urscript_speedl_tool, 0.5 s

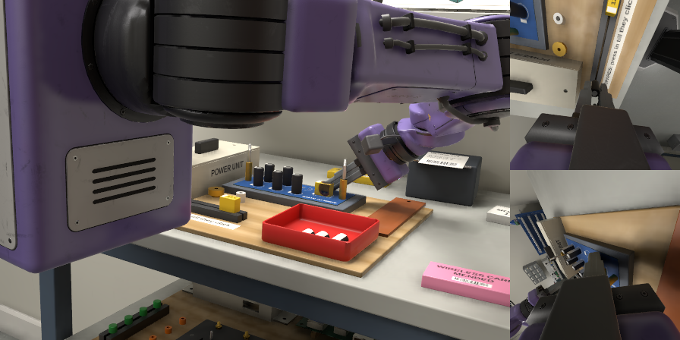R 147 250 979, -67 63 40, 54 78 -32, 0. L -137 203 928, 1 100 1, -51 2 -86, 16. Base. Camera 288, 1 23 97, 100 -5 0

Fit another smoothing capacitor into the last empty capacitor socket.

speedl(in_tool([0.000, 0.000, 0.000, 0.00, 0.00, 0.00]), a=5) # right
rq_move(255) # right
speedl(in_tool([0.154, -0.115, -0.028, 0.00, 0.00, 0.00]), a=5) # left
rq_move(254) # left
set_base([0.000, 0.000, 0.000])
